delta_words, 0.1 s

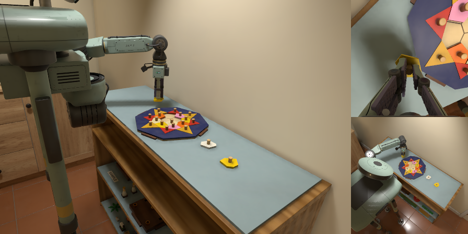R -67 372 1096, -1 100 1, -2 1 -100, 11. Base. Camera 457, 2 41 91, 100 -5 0

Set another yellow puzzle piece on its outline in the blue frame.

R right 17 near 57 tipnear 1 ccw 9 tipright 1 close 11 B500500500
